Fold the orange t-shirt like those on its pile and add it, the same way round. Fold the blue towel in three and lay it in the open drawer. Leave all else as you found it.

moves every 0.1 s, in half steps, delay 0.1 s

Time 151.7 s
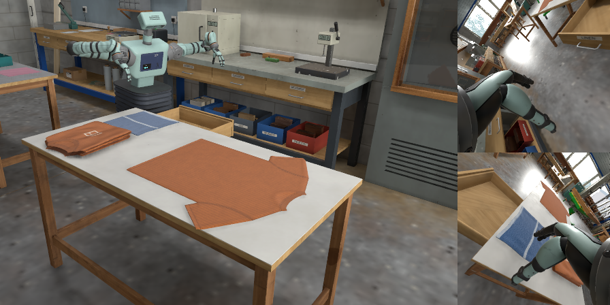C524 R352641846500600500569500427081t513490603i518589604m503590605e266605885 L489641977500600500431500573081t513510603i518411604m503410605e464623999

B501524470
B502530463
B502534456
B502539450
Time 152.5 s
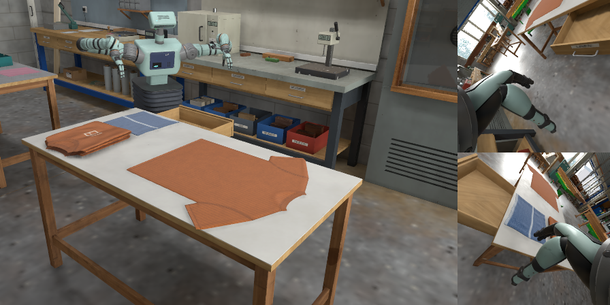C524 R339641870500600500546500411081t513490603i518589604m503590605e266605927 L507641957500600500454500589081t513510603i518411604m503410605e503622999

B504558427
B505560423
B505561421
B505563419
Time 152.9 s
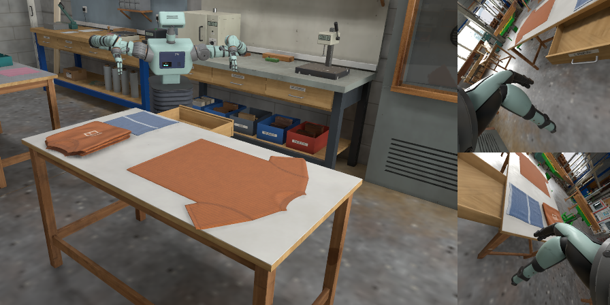C524 R334641891500600500524500403081t513490603i518589604m503590605e275605962 L517641938500600500475500597081t513510603i518411604m503410605e534622999

B505564418
B505565418
B506565418
B506564419
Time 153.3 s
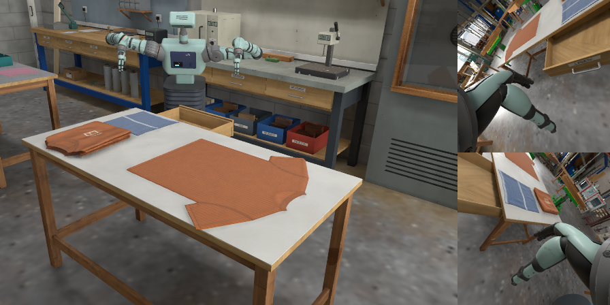C524 R333641915500600500499500400081t513490603i518589604m503590605e294605998 L523641914500600500501500600081t513510603i518411604m503410605e561622998

B505562420
B505561422
B505559425
B504556429
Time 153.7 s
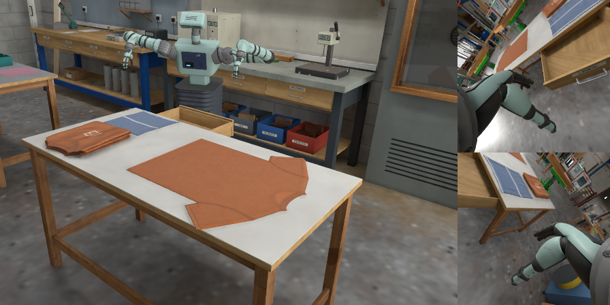C524 R338641937500600500475500403081t513490603i518589604m503590605e321605999 L522641890500600500525500597081t513510603i518411604m503410605e580622962

B504553432
B503549437
B503545442
B503541447
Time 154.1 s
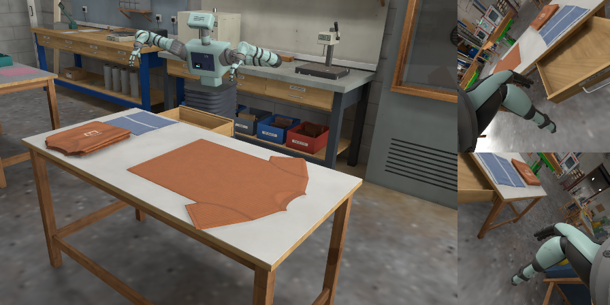C524 R347641954500600500456500410081t513490603i518589604m503590605e349605999 L518642871500600501544499590081t513510603i518411604m503410605e589622929

B502537453
B501532460
B501527466
B501521473
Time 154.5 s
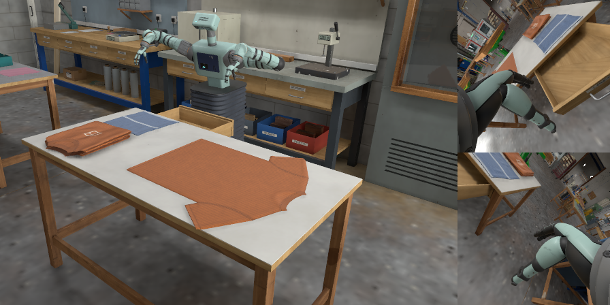C524 R354640964500600500444500417081t513490603i518589604m503590605e371605999 L512642859500600501556500583081t513510603i518411604m503410605e590622905

B501515480
B500510488
B500505495
B500504499
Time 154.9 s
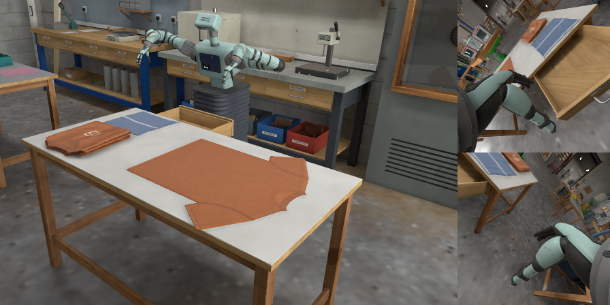C524 R357641968500600500440500420081t513490603i518589604m503590605e381605999 L509642854500600501560499580081t513510603i518411604m503410605e590622894

B500508500
B500515500
B500522500
B500529500
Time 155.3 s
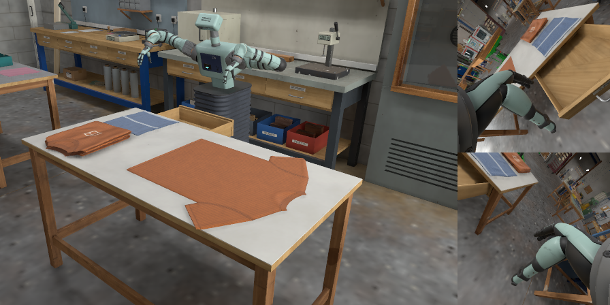C524 R360641966500600500440500420081t513490603i518589604m503590605e384605999 L512641852501600500560500580081t513510603i518411604m503410605e593623892

B500535500
B500541500
B500547500
B500552500
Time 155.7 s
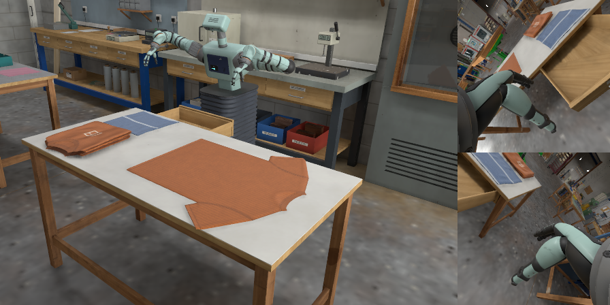C524 R374641956500600500440500420081t513490603i518589604m503590605e396605999 L526641842500600500560500580081t513510603i518411604m503410605e605623883

B500556500
B500560500
B500564500
B500566500
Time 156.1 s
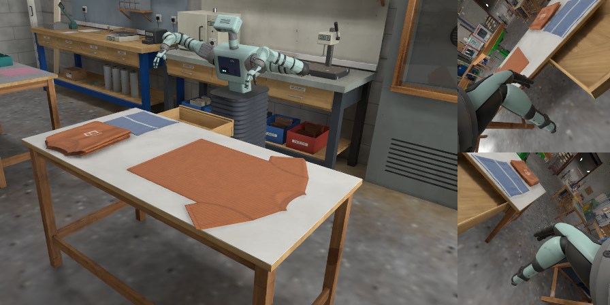C524 R394641940500600500440500420081t513490603i518589604m503590605e416605999 L546641827500600500560500580081t513510603i518411604m503410605e624623868

B500568500
B500571500
B500572500
B500571500
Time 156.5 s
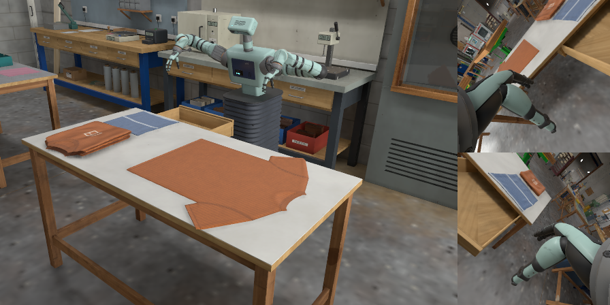C524 R419641922500600500440500420081t513490603i518589604m503590605e440605999 L571641808500600500560500580081t513510603i518411604m503410605e649623850

B500571499
B500570499
B500568500
B500566500
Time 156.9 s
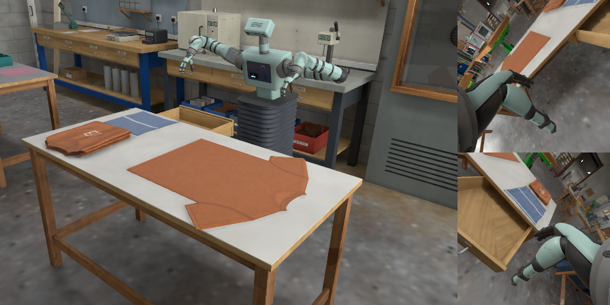C524 R444641903500600500440500420081t513490603i518589604m503590605e465605998 L595641789500600500560500580081t513510603i518411604m503410605e673623831

B500563500
B500559500
B500554500
B500550500
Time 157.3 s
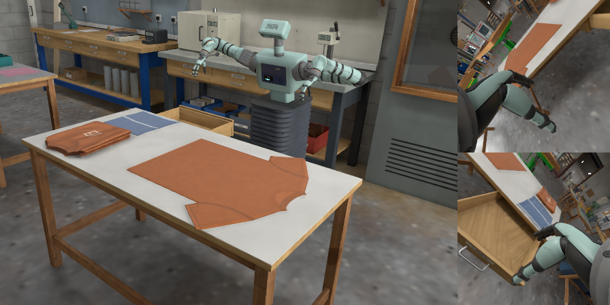C524 R466640886500600500440500420081t513490603i518589604m503590605e487605981 L617642772500600501560500580081t513510603i518411604m503410605e696623814

B500545500
B500539500
B500533500
B500527500
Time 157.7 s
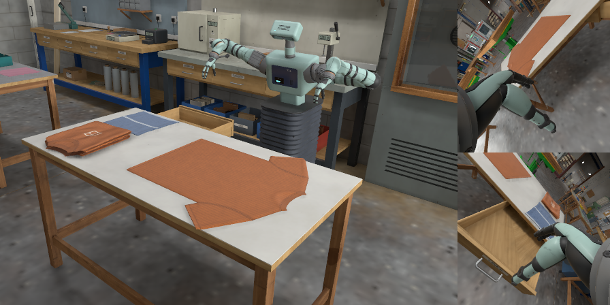C524 R481640875500600500440500420081t513490603i518589604m503590605e503605968 L633642761500600501560500580081t513510603i518411604m503410605e712623801

B500521499
B500514499
B500507500
B503502500
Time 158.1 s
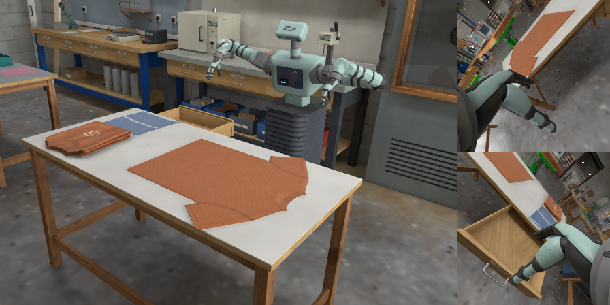C524 R488640870500600500439500420081t513490603i518589604m503590605e511605963 L639642756500600501561500580081t513510603i518411604m503410605e719622795

B509502500
B518505500
B528509500
B536511500
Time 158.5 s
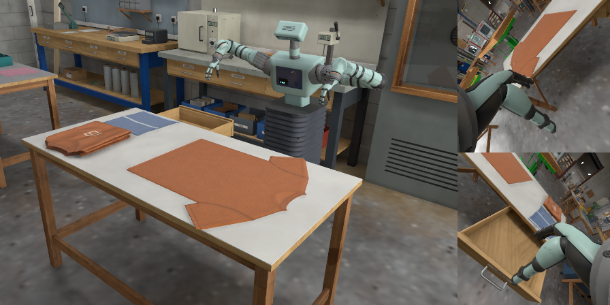C524 R485641866500600500439500420081t513490603i518589604m503590605e510605958 L636641752500600500561500580081t513510603i518411604m503410605e718622791

B544513500
B550516500
B556518500
B560519500
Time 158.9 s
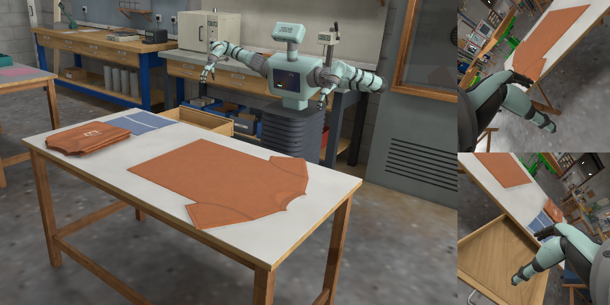C524 R478641845500600500439500420081t513490603i518589604m503590605e503605940 L629641731500600500561500580081t513510603i518411604m503410605e711622773

B563519500
B564520500
B565520500
B564520499
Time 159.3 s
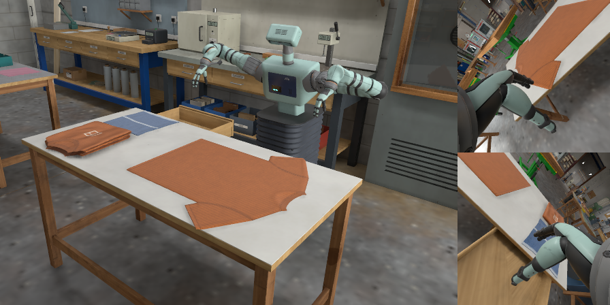C524 R468641817500600500439500420081t513490603i518589604m503590605e493605913 L619641703500600500561500580081t513510603i518411604m503410605e702622746

B561519499
B556518500
B551516500
B545514500
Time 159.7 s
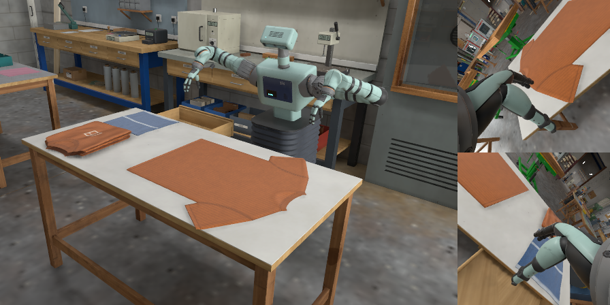C524 R458641792500600500439500421081t513490603i518589604m503590605e484605887 L610642677500600501561499580081t513510603i518411604m503410605e692623719

B538512500
B530509500
B521507500
B511504500
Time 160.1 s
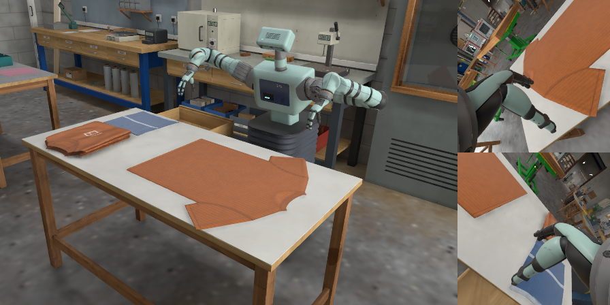C524 R453641776500600500439500421081t513490603i518589604m503590605e478605870 L604642662500600501561499580081t513510603i518411604m503410605e686623703

hold
hold
hold
hold
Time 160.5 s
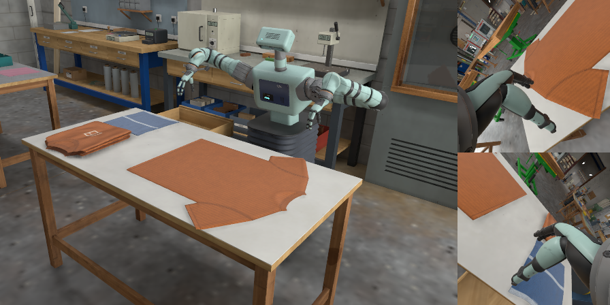C524 R453640776500600500439500421081t513490603i518589604m503590605e477606867 L604641661500600500561500580081t513510603i518411604m503410605e685623700

hold
hold
hold
hold
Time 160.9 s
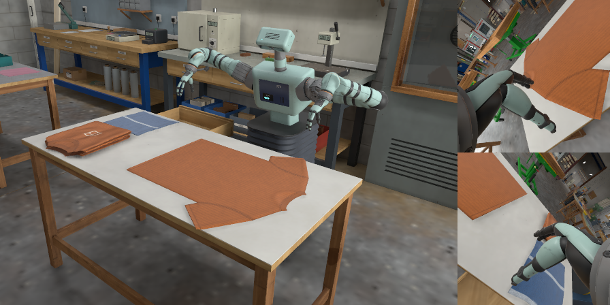C524 R452641775500600500439500421081t513490603i518589604m503590605e477605867 L604641660500600500561499579081t513510603i518411604m503410605e685623699

L502498503
L504512499502494499500e496510495
Re498500497 L508534494505486496500e495528494
L508558494508478497500e489550489
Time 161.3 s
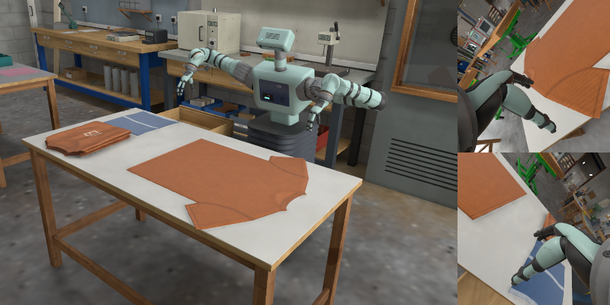C524 R453641775500600500439500421081t513490603i518589604m503590605e477605867 L604644660501600501558498582081t513510603i518411604m503410605e685624699

L500576500508472497500e483568485
L485584507505472496500e467578478
L464582513500474497500e455582472
L448570521497480500500e442580469
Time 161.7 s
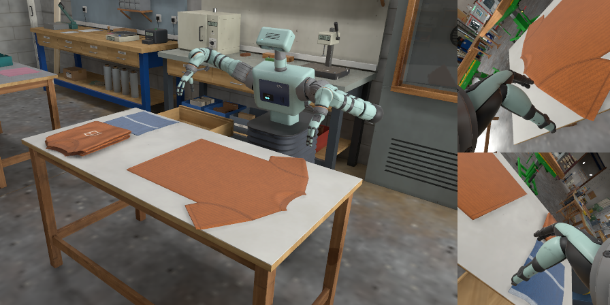C524 R453641775500600500439500421081t513490603i518589604m503590605e477605867 L602661660503600507540493591081t513510603i518411604m503410605e681638696

L439552525494486502500e435570470
L440534527491490505500e437556475
L450518524491496505500e450540481
L471508518495498504500e469524489
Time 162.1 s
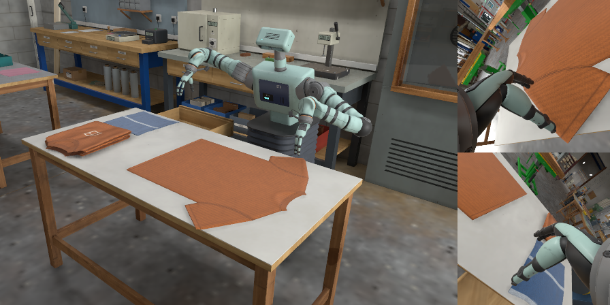C524 R452641775500600500439500421081t513490603i518589604m503590605e477606867 L589672665501600502530498595081t513510603i518411604m503410605e668652689

L489502509e488510497
L500498503498500501500
L503498500
hold
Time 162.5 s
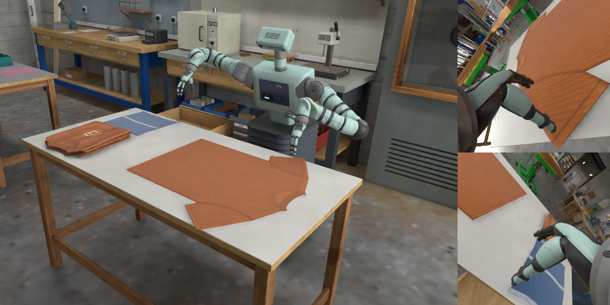C524 R452641775500600500439500421081t513490603i518589604m503590605e477605867 L586673666500600500530500595081t513510603i518411604m503410605e664655688

R502498499t500502501i500498501m500498500 Lt500498501i500502501m500502500
R503500495t500505501i500497501 Lt500495501i500503501
R507504487t500502501i500498501 L502498503t500498501i500502501
R515510473t500501500i500498500m500497500 L504500505t500494501i500505501m500504500
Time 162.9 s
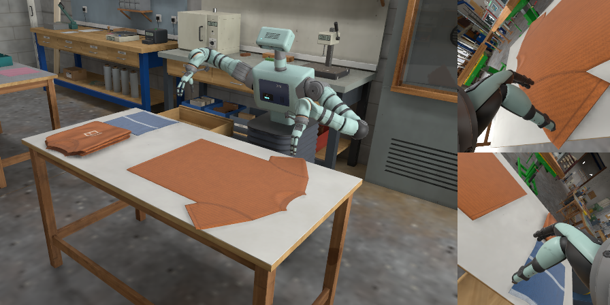C524 R453641774500600500439500421081t513493604i518587605m503588605e476605867 L586673666500600500530500595081t513507604i518413605m503412605e664655688

R519516462t500502500i500497500 L504502505t500498500i500503500m500503500
R523522451t500505501i500499500m500499500 L504504505t500495501i500501500m500501500
R528526442t500513502i500496501m500497500 L504506505t500488502i500503501m500503501
R532532437t500502500i500501499m500496500 L503506508t500499500i500498499m500504500
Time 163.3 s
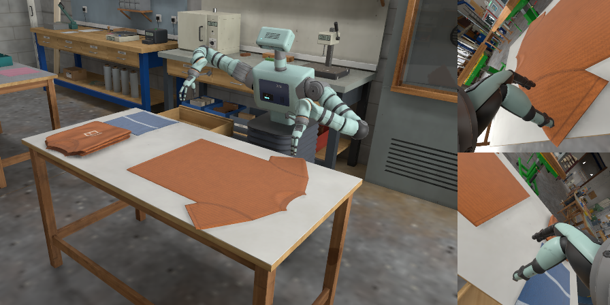C524 R457646765500600501439500421075t513496605i518581607m503586605e471601860 L587674667500600500530500595074t513503605i518419607m504415605e665656689

R532534431t500501500i500502499m500495500 L503506508t500499499m500505500
R534536427t500498499i500503498m500496500 L503506508i500497498m500504499
R536540426t500502499i500501498m500495500 L505506509t500499499i500500498m500505500
R534542427t500503500i500502499m500499500 L505508509t500498500i500499499m500501500
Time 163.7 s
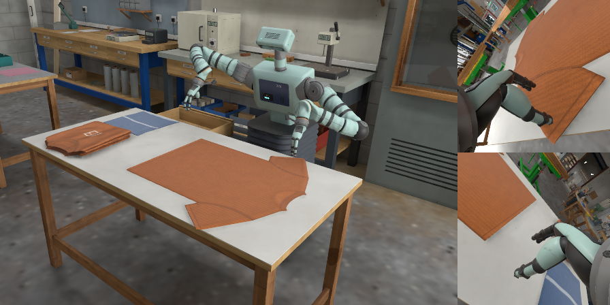C524 R464655749500600501439501421068t513499605i517579607m503581605e463596842 L587676668500600500530500595067t513500605i517421607m504420605e665657690

R534542430t500514501i500496501m500495500e478496398 L505508509t500486500i500503500m500505500
R532542434t500502500i500502499m500497500e485502400 L505508509t500497500i500497499m500503500
R529542439t500502500i500496499m500495500e488512410 L505508509t500498500i500504499m500505500
R523540449t500499499i500500499m500499500e494514421 L505506509t500499500i500498499m500501500
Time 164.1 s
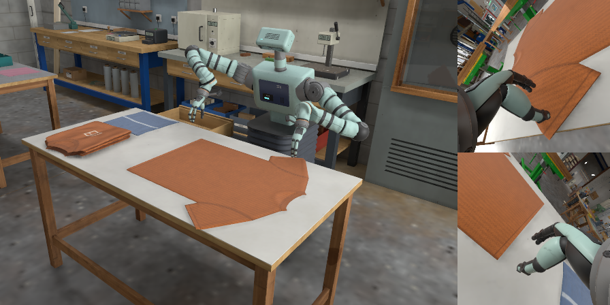C524 R472665734500600501439501421059t513507605i517579607m504576605e458596820 L588679670500600500530500595057t513493605i517421606m504424605e666659692

R519538460t500512499i500496500m500496500 L503506508t500487499i500505501m500504500
R513536472t500501500i500505499 L503504508t500498500i500502500
R509534483t500502500i500498499m500495500 L503504508t500499500i500507500m500505500
R505534493t500498500i500494499m500496500 L503504508i500507499
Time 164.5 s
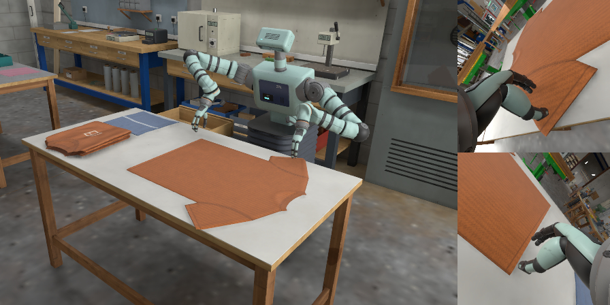C524 R475674725500600501439501421052t513511605i517578606m504572605e457599805 L589681671500600500530500595048t513488604i517425606m504428605e667660693

R502532499t500502500i500492499m500495500 L502502506t500491499i500499500
R501528502t500500499m500499500 L501500504t500499500i500499500m500502500
R500522503t500512498i500496500m500496499 Li500504500m500503500
R500510503t500501500i500498500m500498500 Li500502499
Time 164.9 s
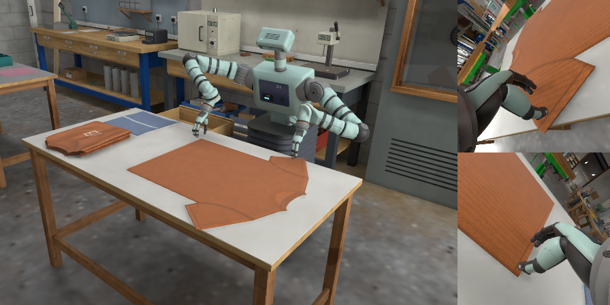C524 R476681724500600500439500421046t513511604i517571605m504568605e457603802 L589682672500600500530500595044t513485604i517427606m504431605e668661694

Rt500504500i500496500 Li500503500
Rt500496501 Lt500496500i500502500m500501500
Lt501484497i500510499m500505499
Lt500501500i500501500m499500500
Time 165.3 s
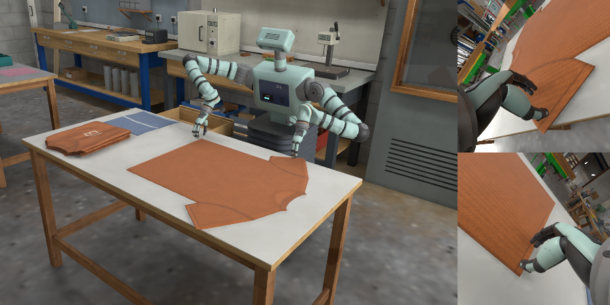C524 R476682724500600500439500421040t513514604i517567605m504566605e457604801 L589682672500600500530500595041t513486605i517431606m504434605e668661694

Li501500500m500499500
R501500502 L501500504i500497500
R502504503 L501504504e497514510
R504510502 L502510506e498518514
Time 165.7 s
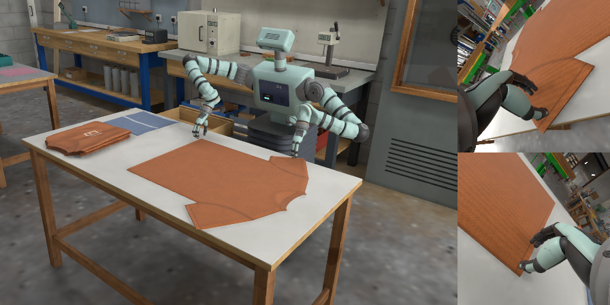C524 R476683724500600500439500421041t513513605i517567605m504566605e457604801 L589682672500600500530500595041t513487605i518433605m504434605e668661694

R504516502 L503516508e501518514
R502520503 L502520506
R501516502 L501516504
R501512502 L501512504
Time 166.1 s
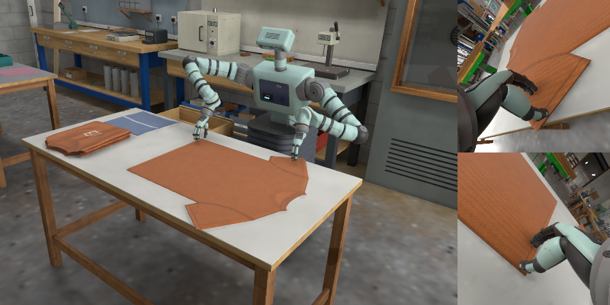C524 R476687724500600500439500421041t513512605i517567605m504566605e456606800 L589687673500600500530500595042t513488605i517433605m504434605e668665697

R501508502 L502508503
R501504502 L501504502
R500504503 L501504502
R500504503
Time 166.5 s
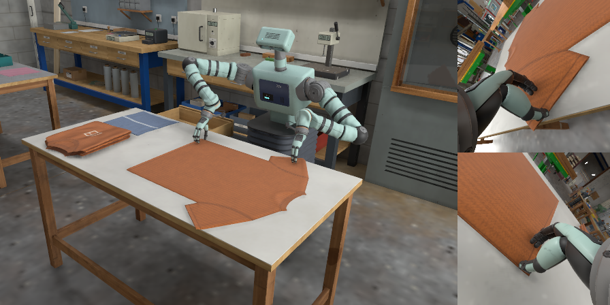C524 R476689724500600500439500421041t513512605i517566605m504566605e456608799 L589689673500600500530500595042t513488605i517433605m504434605e668666699

Ri501500500m500501500 L501502502
R501504502
hold
Li501501501
Lm499500501
hold
Rt499499500m499501501
Rt500502500m500500501 Lt500498500i500503500m500501500
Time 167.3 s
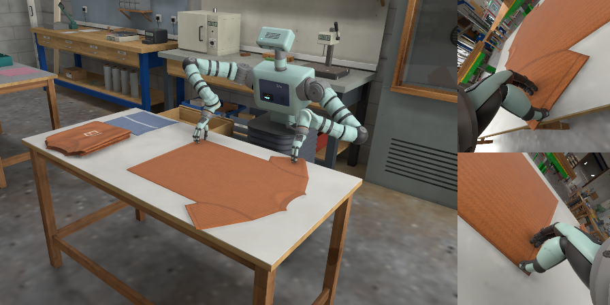C524 R476689724500600500439500421042t513512605i518566605m504566605e456608799 L590689673500600499530501595042t513488605i518434606m503434605e668666699

R500502500t500510499i500494500m500497500 L500502500t500491499i500507499m500503499
Rt501521496i500487498m500494499 L499502498t501481496i500513497m500506498
R499502498t503533489i499478495m500489497 L498502497t502470491i499520494m500511497
R497502500t503531487i499477493m500487497 L499500498t503468488i499522493m500512497
R498500501t502518492i500484495m500490498 L500498500t502480492i499515495m500510498
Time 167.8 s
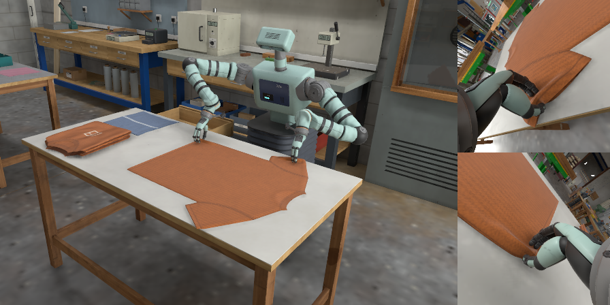C524 R476689724500600500439500421015t514531601i517556604m504560604e456608798 L589689673500600500530500595017t514472601i518445603m503440603e668667699

R498498501t500505499i500492498m500495500 L500496500t501492498i500508499m500506500
R498498501t500501501i500494500m500498501 L500496500t500497500i500507499m500502501
R497498500t499499502i500496500m500499501 L500496497t500500501i500505500m500500502
Rt499497502i500498500 Lt500502501i500503500
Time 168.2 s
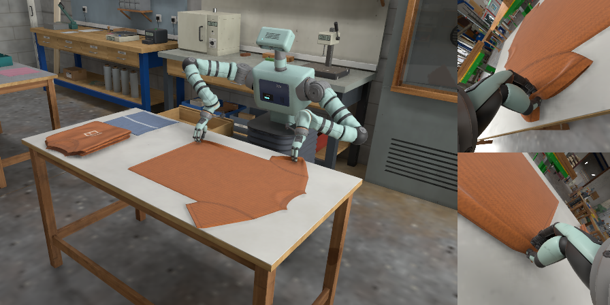C524 R476689723500600500439500421003t514537600i517551603m504553603e456609798 L589689672500600500530500595001t514463600i517450603m503449603e668667699

R499500498m500499501 L499498498t500502501m500500501
R498500497t499497502i500500501 L498498497t499504502i501500501m500499501
Rt500502500i500498500m500499500 Lt499507503i501496501m500498501
R499500498t501509497i500494498m500497499 L499498498t500501501i500499500m500499500
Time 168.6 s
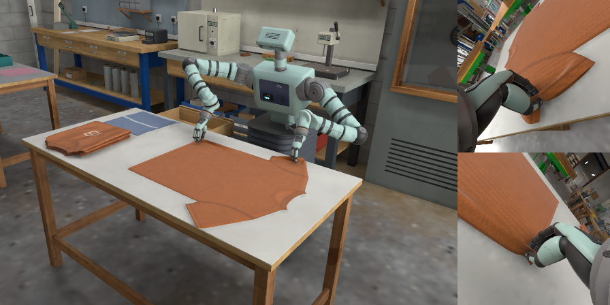C524 R475689723500600500439500421005t513533602i517549604m504551604e456609798 L589689671500600500530500595004t514467602i517452604m503449604e668666698

R499500498t502517493i500489496m500494498 L499498496t501491497i500505498m500503499
R498500497t502519491i499487495m500493498 Lt502480492i499511496m500506498
Rt503525486i499483492m500492497 L499498498t504473486i499517493m500509497
R497500500t504528483i499481490m501490496 L499498498t504472484i499518491m500509497
